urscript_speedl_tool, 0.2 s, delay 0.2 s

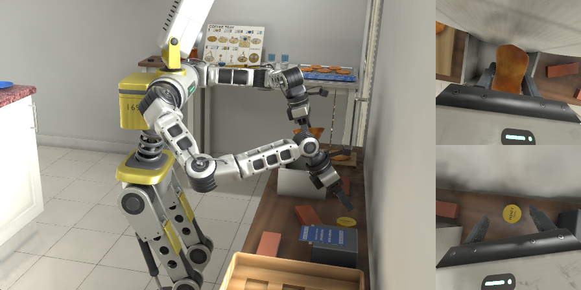R 367 640 1311, 59 81 6, 11 0 -99, 86. L 310 556 1590, 33 94 -7, -22 1 -97, 51. Base. Camera 732, 1 35 94, 100 -2 0

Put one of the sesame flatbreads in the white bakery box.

speedl(in_tool([0.000, 0.000, 0.000, 0.00, 0.00, 0.00]), a=5) # right
rq_move(56) # right
speedl(in_tool([0.000, 0.000, 0.000, 0.00, 0.00, 0.00]), a=5) # left
rq_move(138) # left
set_base([0.000, 0.000, 0.00])
